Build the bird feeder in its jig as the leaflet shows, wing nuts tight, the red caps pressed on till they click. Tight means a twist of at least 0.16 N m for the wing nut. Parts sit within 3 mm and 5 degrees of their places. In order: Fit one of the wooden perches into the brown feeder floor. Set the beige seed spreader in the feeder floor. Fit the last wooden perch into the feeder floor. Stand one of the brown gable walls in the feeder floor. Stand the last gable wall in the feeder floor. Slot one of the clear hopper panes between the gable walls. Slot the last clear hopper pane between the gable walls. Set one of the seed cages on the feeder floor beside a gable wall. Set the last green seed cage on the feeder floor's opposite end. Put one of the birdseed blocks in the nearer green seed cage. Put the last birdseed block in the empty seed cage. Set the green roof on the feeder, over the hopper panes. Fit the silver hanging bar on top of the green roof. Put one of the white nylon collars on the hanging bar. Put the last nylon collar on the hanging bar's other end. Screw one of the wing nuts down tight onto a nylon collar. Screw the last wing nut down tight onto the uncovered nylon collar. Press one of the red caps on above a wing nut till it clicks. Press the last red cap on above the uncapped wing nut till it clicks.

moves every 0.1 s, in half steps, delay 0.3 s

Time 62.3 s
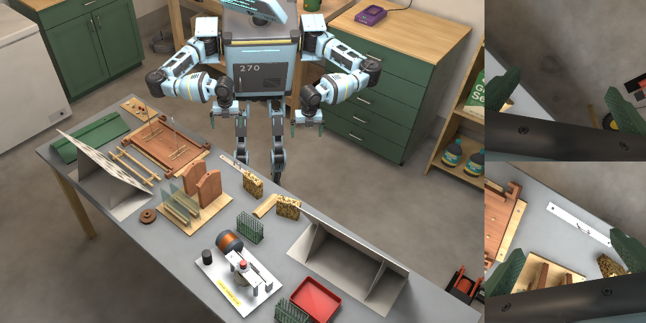C545 R470805609499600501600501502110e398759630 L560808598500600501600500503110e626754637

hold
R500510500e502522498 L500510500e500524498
R500528502502500500500e504558494 L500530502502500500500e500564496
R500542502e506582490 L500544502504500500500e500594492
R500538500e506582488 L500538500e500592492
R500526498e506566490 L500524498498500500500e498574494
R500506498498500500500e506540494 L500504498496500500500e498546496
R500496498498500500500e504514498 Le498520500
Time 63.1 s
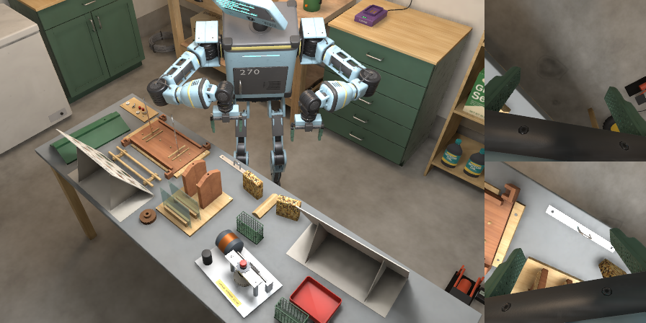C545 R470813609499600502600501502110e399774629 L560817598500600502600500503110e626771635

R500498500 L500498500
hold
hold
R480502494498514502460e484486508 L522482506500498500500
R458504486498526506460e468470516 L548462515e540458526
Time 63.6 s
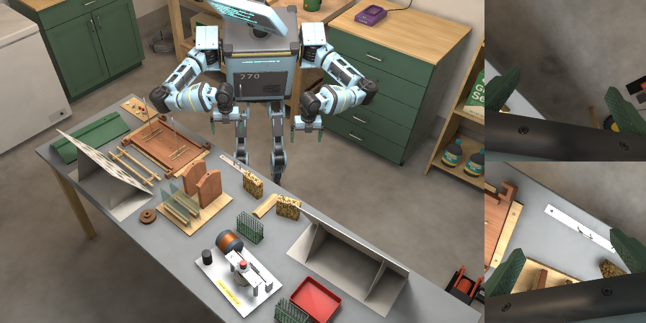C545 R470813609499600501600501502110e400779628 L560817598500600501600500503110e625777635

R448504483496532508460e462458520 L566444521500498500500e554446541
R446504481496536508460e464454520 L576436525500496500500
R444504479496536508460e466460522 L580434525500496500500
R444502479496536508460e472478522 L582432525500496500500
R444502481496536508500e476490522 L582430525500496500500
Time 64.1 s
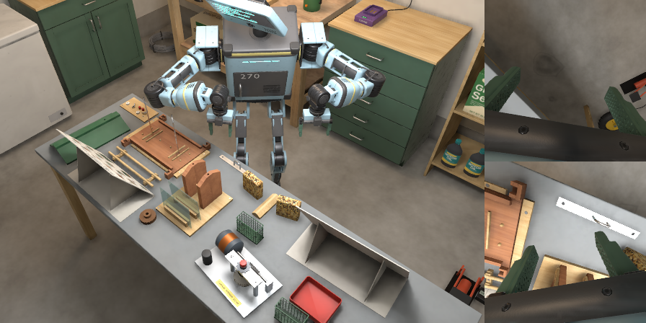C545 R459814605493600499597506476053e392771632 L575804603500600500600500505110e636768643

R442504481498536508500 L580434527502496498500
R442502481496536508500 L578436525502496498500e531462554
R444504481496536508500 L572440521e527464552
R444504481496536508500 L556452517500498500500e518480538
R444504481496536508500 L538468512e510488524
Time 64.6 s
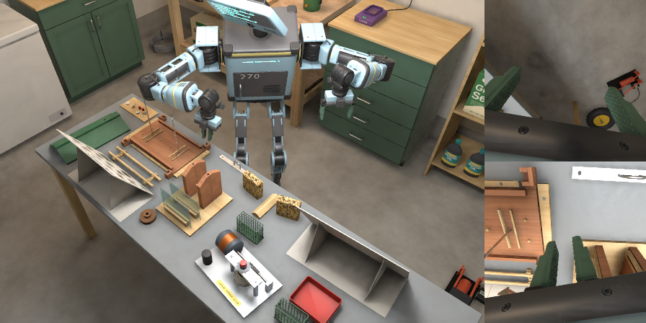C545 R444815600486599499584511447020e385768638 L595787609500600500600500509110e647759659

R444504481496534508500 L518484506
R444504483496534508500 L506496500
R444504483498536508500
R444502481498536508500
R444502481496536510500 L500502500500498500500
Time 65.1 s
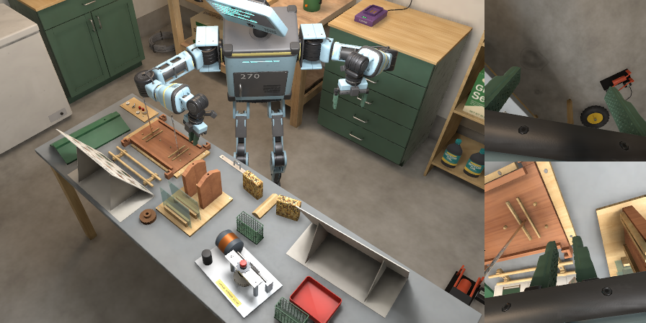C545 R429816595479598501560514422020e381767643 L604780612500600500600500509110e650755665

R444502483496536510500
R444504483496536508500 L500500500
R444504481496536508500
R446502483496534508500
R446502483496534508500
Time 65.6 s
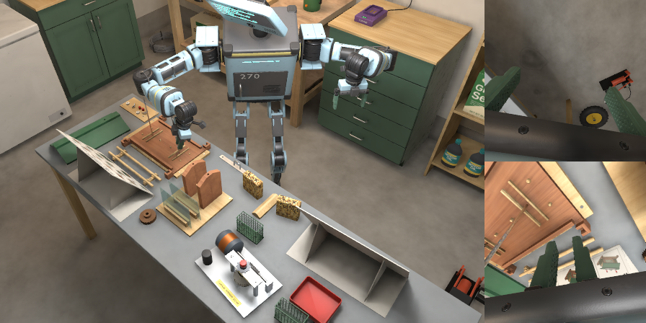C545 R414816591472596507529515405020e379767645 L604780612500600500599500510110e650755665

R444502483496536508500
R446502483496536508500
R446504483496536510500
R446504481496536510500
R446504481496534508500
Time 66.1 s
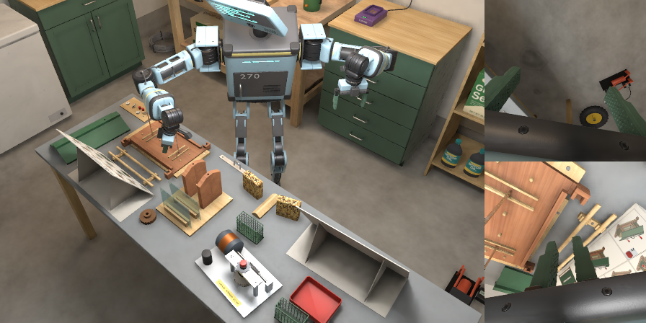C545 R398817586469594514494513401020e379767646 L604780612500600500599500510110e650755665

R446502483496534508500
R446502483496536508500
R446504483496536508500
R446510483496534510500
R448520483496534510500
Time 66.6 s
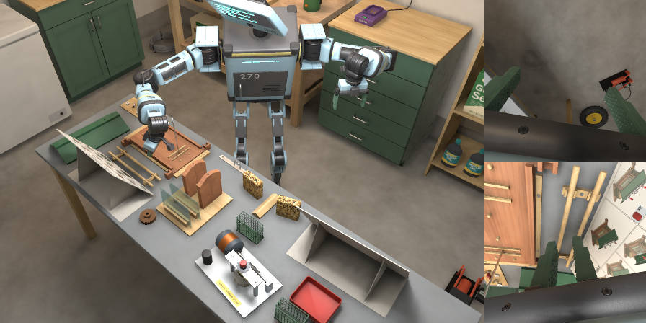C545 R382818581468592523457507410020e381767643 L604780612500600500599500510110e650755665

R456544486496530508500
R464570490496524506500
R480588494498514504500
R492592496
R500574498
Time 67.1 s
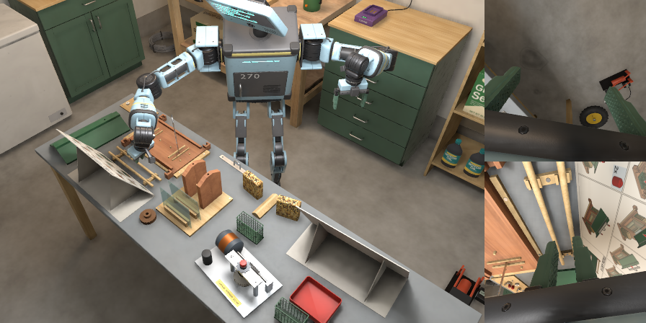C545 R371827578468590529434501424020e386771638 L604780612500600500599500510110e650755665

R502550500498498500500
R500524500
R500508500
hold
hold
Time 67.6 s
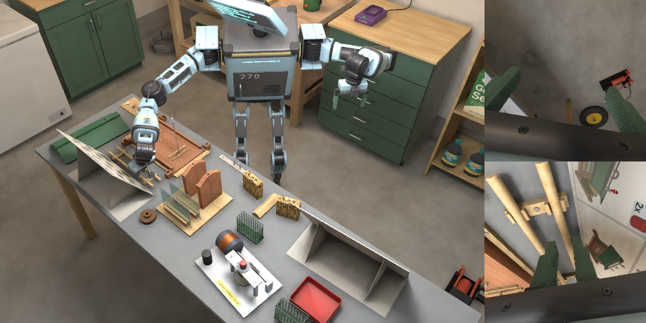C545 R370844577468590529433500426020e389778637 L604780612500600500599500510110e650755665

R500520502
R500538502502500500500
R500542500
R500532498
R500518500
hold
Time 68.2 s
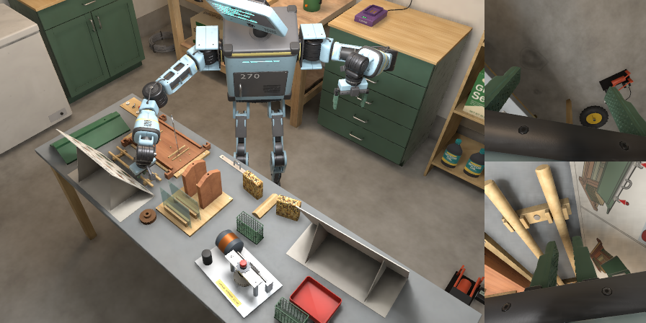C545 R370849578468590529433501426020e391781635 L604780612500600500599500510110e650755665

hold
hold
R500500500500500500480
hold
hold
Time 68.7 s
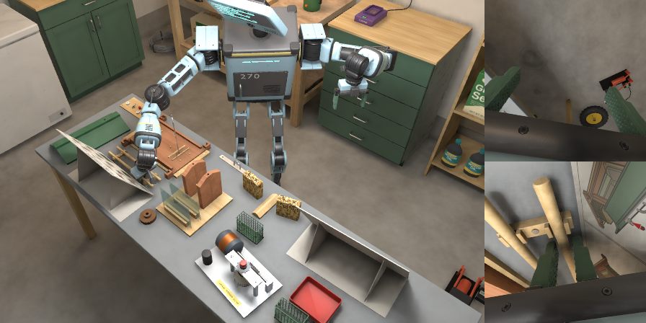C545 R370853578468590529433501426020e392782635 L604780612500600500599500510110e650755665

hold
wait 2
R500478500
R502454498
R512430494500498498500
R528420490500496498500
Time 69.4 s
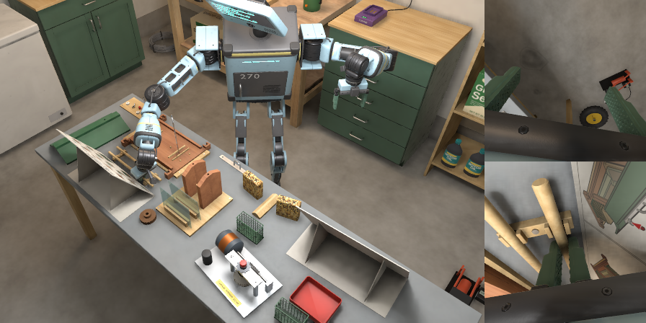C545 R370852578468590530433501425011e391781635 L604780612500600500599500510110e650755665

R548418483500494500500
R568426475502490500500
R578432471502488500500e522470472
R580432473500490500500
R578430477500490500500e524464474
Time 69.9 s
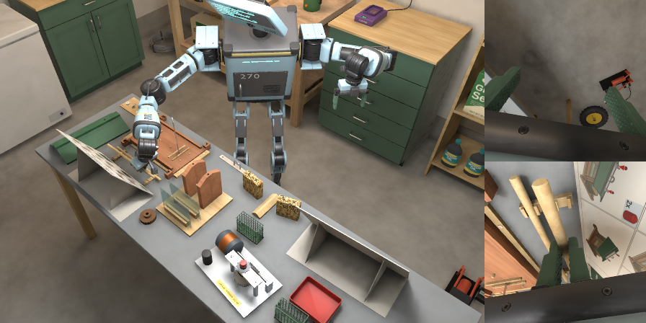C545 R378833574467590527436500423011e390773635 L604780612500600500599500510110e650755665

R576428479500488500500e526450472
R578428481500488500500e530438472
R580430485500488500500e532434474
R588452493500486500500e534442476
R600476501502484500500e538448480
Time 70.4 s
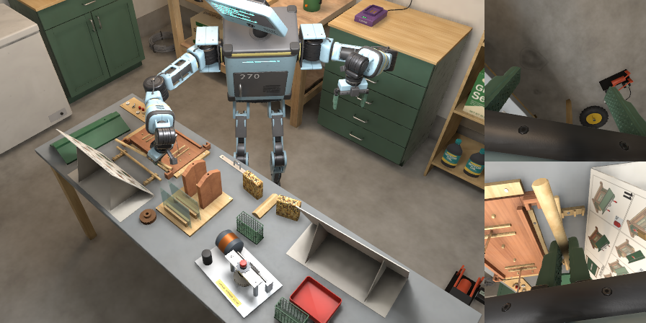C545 R399814567464590524445500416011e397761627 L604780612500600500599500510110e650755665

R606488507500482500500e542452478
R606494511500482500500e544454482
R604498521500482498500e542460484
R600500529500482498500e536476486
R594510543502482500500e528494488
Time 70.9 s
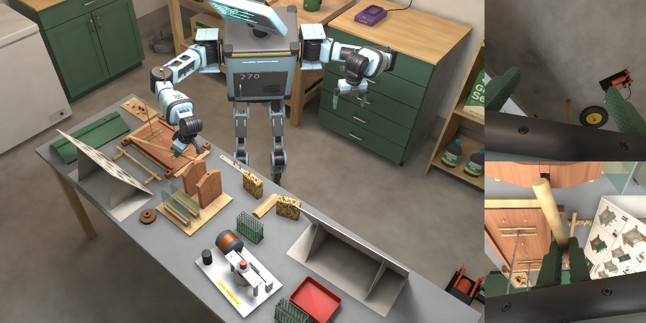C545 R425804567461590518459500409011e408746621 L604780612500600500599500510110e650755665

R587522551502482500500e522502490
R577536557500482498500
R569550561500484498500
R565552565500486500500
R561552569500486500500
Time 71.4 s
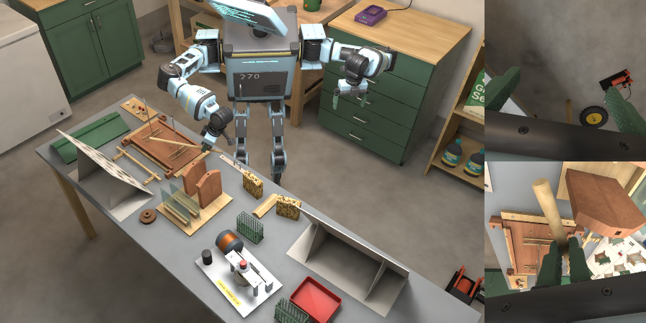C545 R451807577458590511475500403011e415744618 L604780612500600500599500510110e650756665

R557552575502486500500
R553552577502486500500
R549552579500486500500
R545552581500488498500e534524488
R539548580500488498500
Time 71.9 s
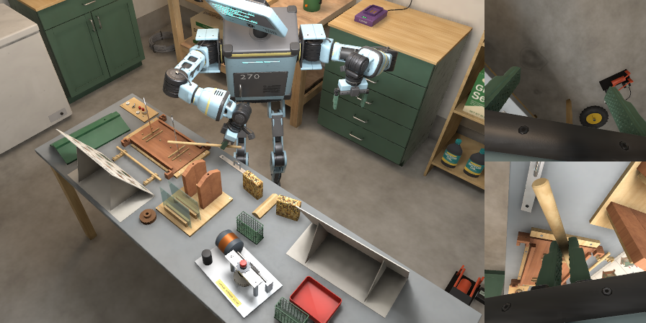C545 R468822596457590505489500401011e422751614 L604780612500600500599500510110e650756665

R535544576502488500500
R527536558502492500500
R520524538500494500500
R510512520
hold
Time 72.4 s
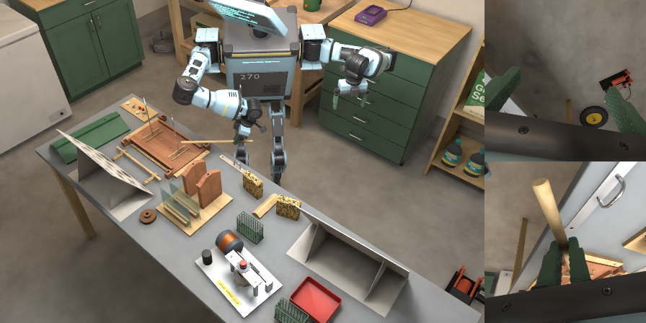C545 R480835617457590500501501400011e432758612 L604780612500600500599500510110e650756665

hold
hold
B501500497
B502501489
B504501478
